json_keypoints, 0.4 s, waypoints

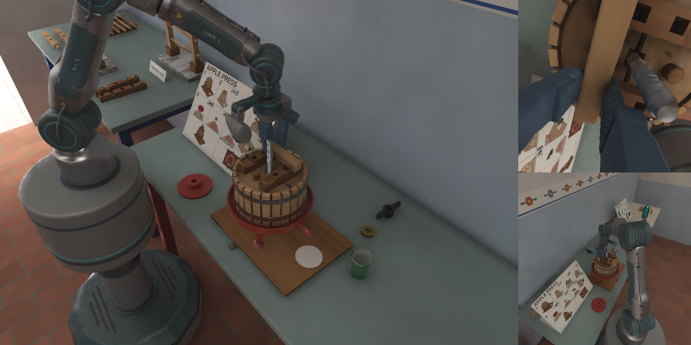R 450 -337 261, 4 2 -100, -100 -7 -4, 24. Base. Camera -22 -1012 904, 41 63 -66, 83 -56 -2
{"arm": {"points": [445.4, -340.0, 380.8, 471.7, -335.6, 261.8, 428.1, -338.7, 260.0]}, "base": [0.0, 0.0, 0.000]}

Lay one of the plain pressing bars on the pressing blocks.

{"arm": {"points": [462.1, -339.0, 376.4, 463.6, -336.3, 256.0, 443.6, -337.7, 257.4]}, "base": [0.2, 0.3, 0.000]}
